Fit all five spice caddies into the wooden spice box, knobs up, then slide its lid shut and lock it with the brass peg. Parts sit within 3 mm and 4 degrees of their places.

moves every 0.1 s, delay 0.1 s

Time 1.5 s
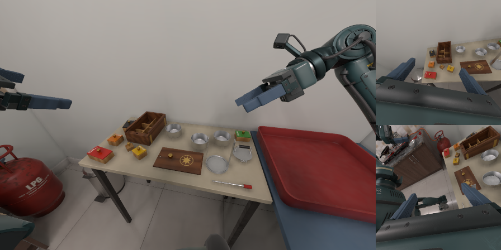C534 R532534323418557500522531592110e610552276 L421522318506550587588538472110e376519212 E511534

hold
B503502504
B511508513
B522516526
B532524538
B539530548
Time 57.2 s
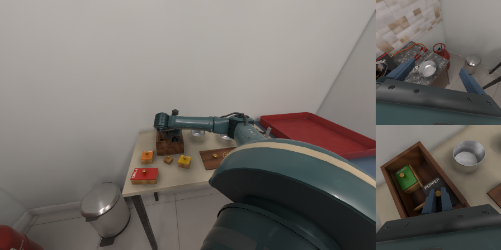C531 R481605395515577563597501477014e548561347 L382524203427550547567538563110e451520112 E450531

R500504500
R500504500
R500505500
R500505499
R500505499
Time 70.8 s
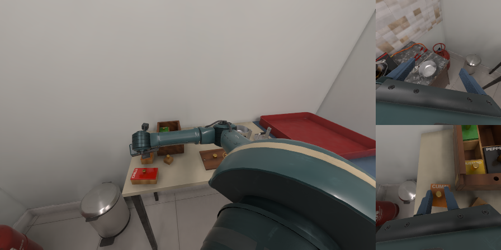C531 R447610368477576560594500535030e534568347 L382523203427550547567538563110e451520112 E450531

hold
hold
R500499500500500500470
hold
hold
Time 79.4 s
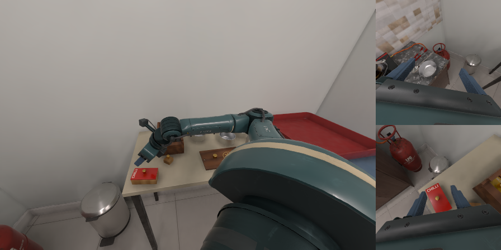C531 R452595341438576518527499596060e561555345 L382524203427550547567538563110e451520112 E450531

R499513495
R500508499
R500504501
hold
hold
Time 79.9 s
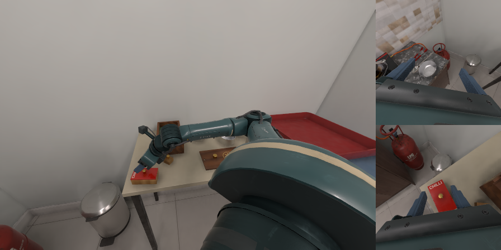C531 R451600339437576516525500597060e560557344 L382524203427550547567538563110e451520112 E450531

hold
R500509500500500500474
R500519500501499500469
R500522500
R500520501500500500500
R500516501
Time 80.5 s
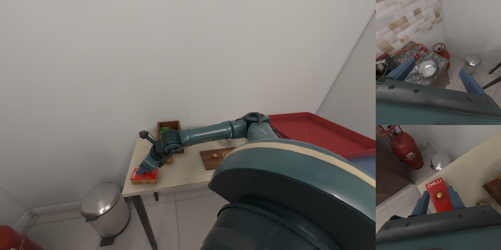C531 R451606339437576516524499597041e560559344 L382524203427550547567538563110e451520112 E450531

R501511500
R501506500
R500502500
hold
R500499500500500500471
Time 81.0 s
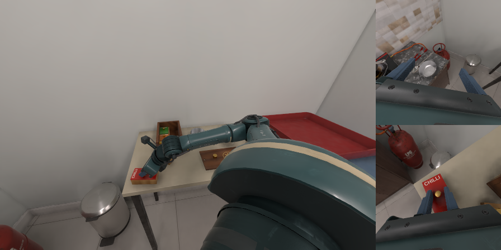C531 R451611340437576516524500597029e560561344 L382524203427550547567538563110e451520112 E450531

hold
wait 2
R500500500
hold
hold
R500491500
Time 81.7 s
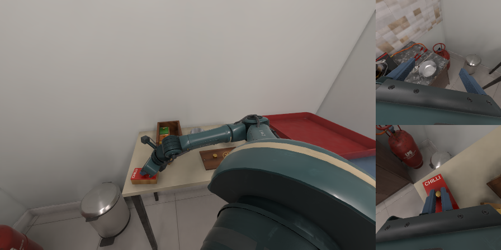C531 R451611339437576516524500597014e560561344 L382524203427550547567538563110e451520112 E450531

R500481500500502500500
R500467501500508500500
R501458503500514500500
R502455507500517500500e490489506
R503457512500518501500
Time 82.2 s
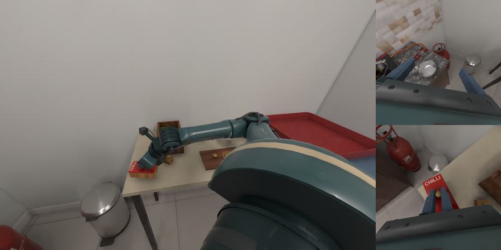C531 R452599340439576522534500594014e559558345 L382524203427550547567538563110e451520112 E450531

R506468522500519501500
R509480531500519500500
R512491540500519500500
R513497545501519500500
R514500547501519500500
